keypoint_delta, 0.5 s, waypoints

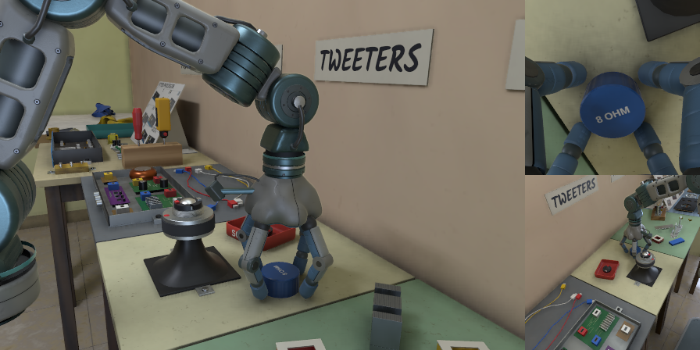R 31 298 545, 0 100 0, 64 0 77, 72, tips 0 -45 157, 45 0 158, 0 46 158, -46 0 157. Base. Camera 318, 0 25 97, 100 -1 0

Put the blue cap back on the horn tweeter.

R499500500507500506496500493t500504500i495500500m500495500r505500500 B500500500
